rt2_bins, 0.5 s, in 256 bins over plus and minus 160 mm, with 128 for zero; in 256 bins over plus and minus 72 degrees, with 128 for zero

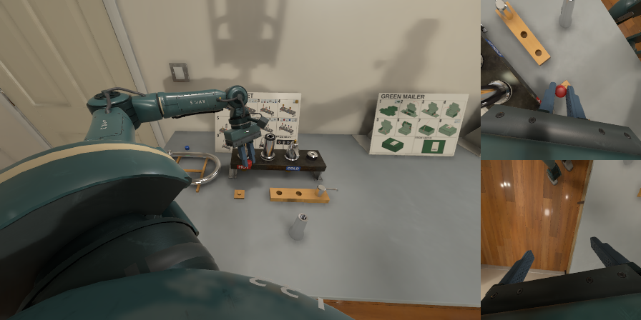R 418 -308 394, 0 1 -100, 42 91 1, 110. L 399 357 167, -4 -34 -94, -99 10 0, 21. Base. Head 47 40. Camera 87 62 534, 52 56 -64, 73 -68 0

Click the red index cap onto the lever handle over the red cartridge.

0 128 128 128 128 128 128 0 176 190 165 128 128 135 224 128 128 128 128 128
